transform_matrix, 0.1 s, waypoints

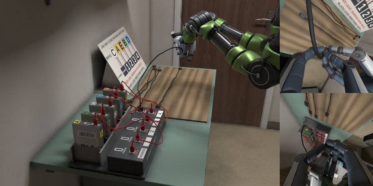R 496 -187 246, 19 73 -66, -87 -18 -45, 7, tips 0 -11 145, 12 8 146, -12 18 147. L 488 -174 247, 24 -31 -92, 38 -84 39, 12, tips 0 2 142, 12 -12 143, -12 -42 147. Base. Camera 312 1192 690, 25 -87 -43, -96 -27 -2
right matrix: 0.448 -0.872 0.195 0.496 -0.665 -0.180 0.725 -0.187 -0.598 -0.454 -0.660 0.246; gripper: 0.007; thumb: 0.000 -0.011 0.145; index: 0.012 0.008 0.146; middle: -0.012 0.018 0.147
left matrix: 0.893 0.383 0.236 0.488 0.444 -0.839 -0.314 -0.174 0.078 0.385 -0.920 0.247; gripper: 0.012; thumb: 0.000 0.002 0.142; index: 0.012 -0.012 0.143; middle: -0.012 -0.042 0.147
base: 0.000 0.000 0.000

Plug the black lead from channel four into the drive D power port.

right matrix: 0.445 -0.875 0.192 0.495 -0.670 -0.182 0.720 -0.206 -0.595 -0.449 -0.667 0.244; gripper: 0.016; thumb: 0.000 -0.016 0.145; index: 0.012 0.013 0.147; middle: -0.012 0.023 0.147
left matrix: 0.893 0.383 0.236 0.488 0.444 -0.839 -0.314 -0.175 0.078 0.385 -0.919 0.248; gripper: 0.000; thumb: 0.000 -0.022 0.126; index: 0.012 0.018 0.125
